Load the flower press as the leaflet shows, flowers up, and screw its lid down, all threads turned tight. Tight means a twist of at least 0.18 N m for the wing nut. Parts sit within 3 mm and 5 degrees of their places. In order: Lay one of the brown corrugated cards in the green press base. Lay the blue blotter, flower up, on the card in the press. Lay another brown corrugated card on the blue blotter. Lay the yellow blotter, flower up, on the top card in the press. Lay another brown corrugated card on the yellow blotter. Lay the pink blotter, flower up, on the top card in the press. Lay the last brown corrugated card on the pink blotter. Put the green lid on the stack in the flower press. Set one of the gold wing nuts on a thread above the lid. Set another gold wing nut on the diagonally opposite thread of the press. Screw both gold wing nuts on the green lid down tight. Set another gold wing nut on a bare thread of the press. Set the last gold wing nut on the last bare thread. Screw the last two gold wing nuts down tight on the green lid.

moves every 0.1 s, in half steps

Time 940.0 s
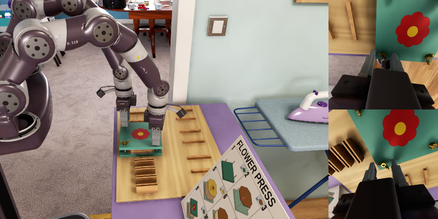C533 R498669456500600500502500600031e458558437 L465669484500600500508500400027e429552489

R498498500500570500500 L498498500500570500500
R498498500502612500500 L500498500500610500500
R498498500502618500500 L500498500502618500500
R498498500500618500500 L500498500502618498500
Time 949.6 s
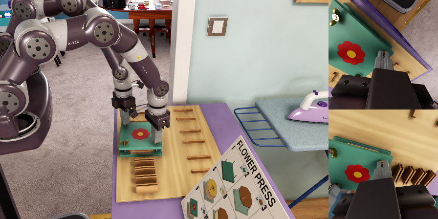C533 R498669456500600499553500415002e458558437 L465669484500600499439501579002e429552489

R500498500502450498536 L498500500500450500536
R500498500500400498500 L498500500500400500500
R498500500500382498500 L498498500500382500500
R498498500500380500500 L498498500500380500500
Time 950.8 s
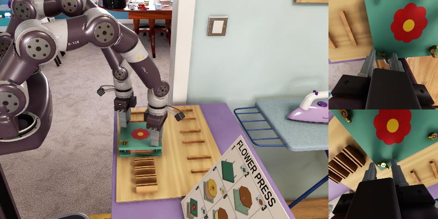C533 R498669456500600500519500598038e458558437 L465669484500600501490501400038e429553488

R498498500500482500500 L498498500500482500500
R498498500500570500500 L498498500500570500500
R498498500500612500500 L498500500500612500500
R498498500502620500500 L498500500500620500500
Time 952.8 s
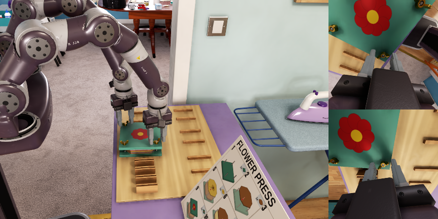C533 R498670456500600500589500545038e458558437 L465670484500600501416500446038e429553488

R498498500500380500500 L498498500498380500500
R498498500500380500500 L498498500500380500500
R498498500500382498500 L498498500500382500500
R498498500500396498462 L498498500500398500462
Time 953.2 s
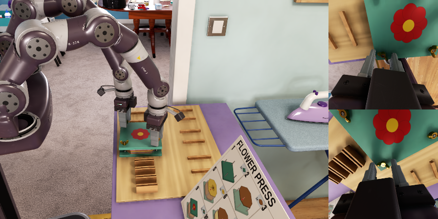C533 R498670456500600501520500598038e458558437 L465670484499600500489500401038e429553489

R498498500500480500500 L498498500500480500500
R498498500500570500500 L498500500500568500500
R498498500500612500500 L498500500500612500500
R498498500500620500500 L498500500500620500500
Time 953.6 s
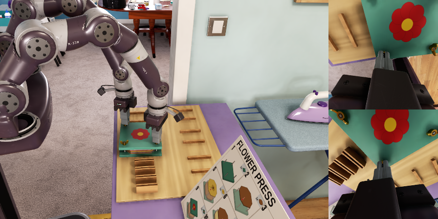C533 R498670456500600500546500589002e458558437 L465669484499600500463500407002e429553489

R498498502500620500500 L498500500500620500500
R498498502502620500500 L498500500500620498500
R498498502502618500500 L498500500500618498500
R498498502502618500500 L498500502500618500500
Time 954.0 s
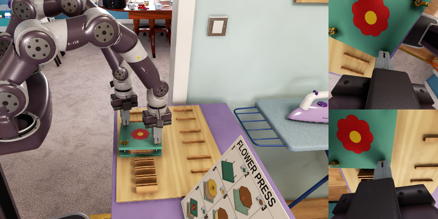C533 R498670456501600499598500520002e458558437 L465670484500600500404500471002e429553489

R500498502502620502500 L498500502502620500500
R500498502502618500500 L498500502502618498500
R500498502502618498500 L498500502502618498500
R500498502502604498536 L500500502502604500536
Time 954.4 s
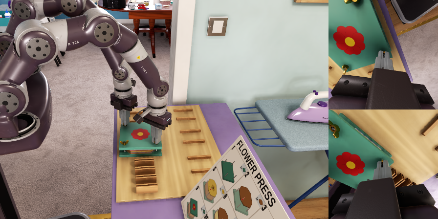C533 R498670456500600499576499436002e458558437 L465670484500600500418500557002e429553489

R500498502502520500500 L500500502502520500500
R498498500502430500500 L498498500500432498500
R498498500500388500500 L496498498500388498500
R496498500500382498500 L498498500500380500500
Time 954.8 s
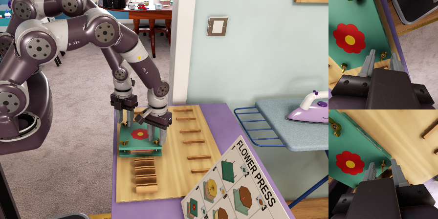C533 R498670456500600500591500458038e458558437 L465670484500600500406500533038e428553489

R498498500500380500500 L498498500500380500500
R498498498500380500500 L498498500498380500500
R498498500500382498500 L498498500498382500500
R498498500500380498500 L498498500500380500500
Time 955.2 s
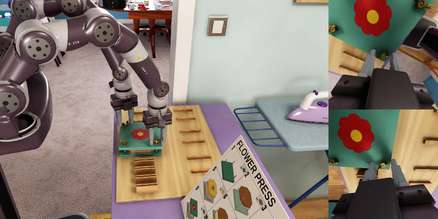C533 R498670456500600501589500545038e458558437 L465670484500600500415500447038e429553489

R498498500498380498500 L498498500500380500500
R498498500498380498500 L498498500498380500500
R498498500498382500500 L498500500498382500500
R498498500500398500462 L498500500500398500462
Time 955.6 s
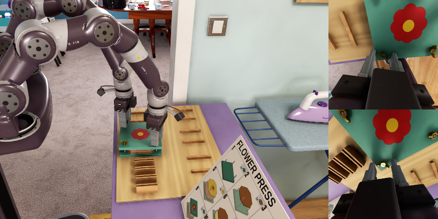C533 R498670456500600500520500598038e458558437 L465670484500600500489500401038e429553489

R498500500500480500500 L498498500500480500500
R498500500500570500500 L498498500500570500500
R498498500502612500500 L498498500500612500500
R498498500502620500500 L498498500500620500500
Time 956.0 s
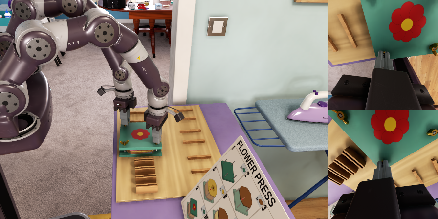C533 R498670456500600500546500589002e458558437 L465670484500600500463500407002e429553489

R498498500500620500500 L498498500500620500500
R498498502500620500500 L498498502502620500500
R498498502502620500500 L498498502502620498500
R498498502502618500500 L498498502502618500500
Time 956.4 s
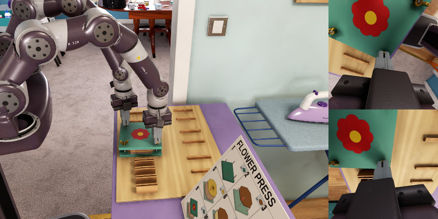C533 R498670456500600500598500520002e458558437 L465670484500600500404500471002e429553489

R498498502502610500500 L498498500502610500500
R500498502502600500500 L498498500502600500500
R500500502502594500500 L498498500502594498500
R500500502502584500500 L498498500502584498500
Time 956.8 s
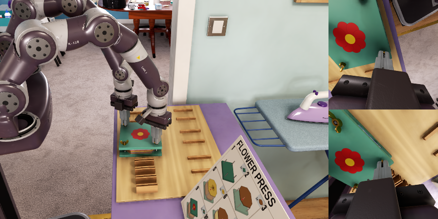C533 R498670456500600499584500446002e458558437 L465670484500600500411500546002e429553489

R500500502502550500500 L500498500502550500500
R500500502502518498500 L500498500500518500500
R500500502502504498500
hold
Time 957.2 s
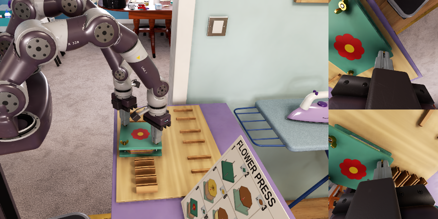C533 R498670456500600499570500429002e458558437 L465670484500600500423500564002e429553489

R500498502502502500500 L500498500500504500500
R500498502502508498500 L500498500500514500500
R500500502502512498500 L498498500500522498500
R500500502502510500500 L498498500500516498500
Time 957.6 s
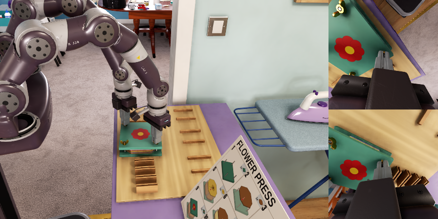C533 R498670456500600499567500426002e458558437 L465670484500600500429500570002e429553489

hold
hold
R498498500500500500500
hold
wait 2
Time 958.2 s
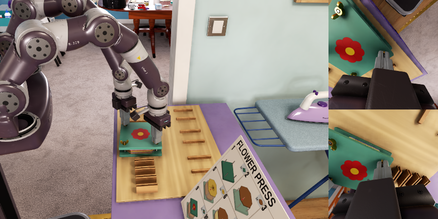C533 R498670456499600500566500425002e458558437 L465670484500600500430500572002e429553489

R498498500500500500518 L498498500500502500518
hold
hold
hold
hold
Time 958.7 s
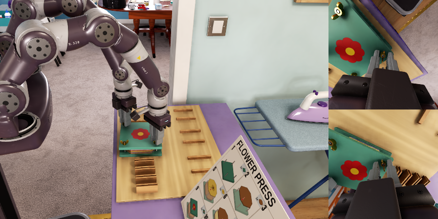C533 R498670456499600500566500425020e458558437 L465670484500600500431500572020e429553489

R498488500500502498500 L498488500
R500476500500502498530 L498474500500500500530
R499458492 L497458508
R501444480500500500540 L493446519500500500540
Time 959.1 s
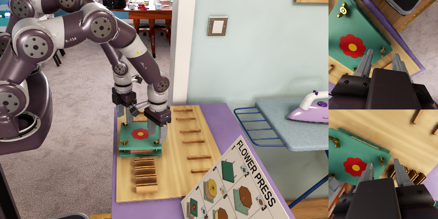C533 R498663454500600500565500424064e457554436 L465663485500600500431500572061e426549489

R501440464500500500529 L491442537500500500529
R504444450500500500517 L490444553500500500532
R506448441 L490448561
R506454439 L492454561502500502500
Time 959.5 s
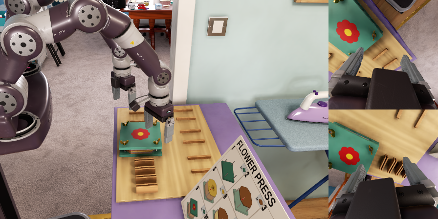C533 R500652443500600501565500424094e453546428 L464652496501600499431501572094e420541496

R504464450 L492464549
R504474466500500498500 L492476533
R501486482 L495486518
hold
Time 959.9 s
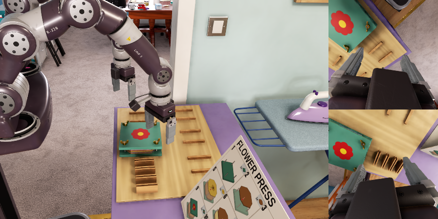C533 R500647437501600501565500424094e451542423 L463647502500600500431500572094e417537500

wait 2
R498498500
L498498500
hold
L498500500
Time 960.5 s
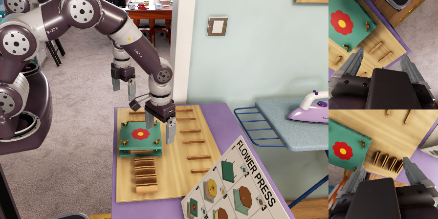C533 R500647437501600500565500424094e451542423 L463647502500600500431500572094e417537500

hold
hold
hold
hold
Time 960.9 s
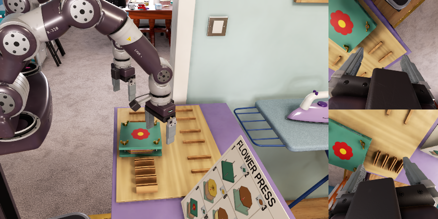C533 R500647437501600500565500424094e451542423 L463648502500600500431500572094e417537500

hold
hold
hold
hold
